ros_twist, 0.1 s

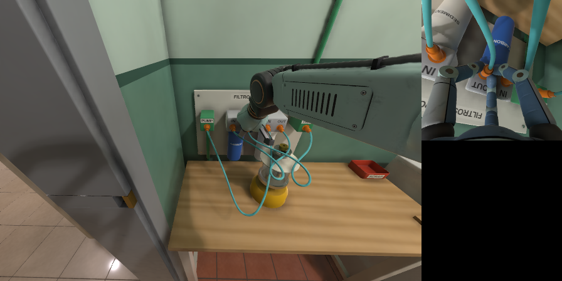R 581 100 253, 63 3 -78, 3 100 6, 12, tips 0 -22 146, 6 3 146, -12 6 145. Base. Camera 110 213 523, 82 3 -57, 4 -100 0

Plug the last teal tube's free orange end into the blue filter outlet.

twist: {linear: {x: 0.000, y: 0.000, z: 0.000}, angular: {x: 0.00, y: 0.00, z: 0.00}}
gripper: {position: 0.000}
thumb: {thumb_x: 0.000, thumb_y: -0.086, thumb_z: 0.021}
index: {index_x: 0.038, index_y: 0.049, index_z: 0.023}
middle: {middle_x: 0.031, middle_y: -0.003, middle_z: -0.001}
cmd_vel: {linear: {x: 0.000, y: 0.000}, angular: {z: 0.00}}
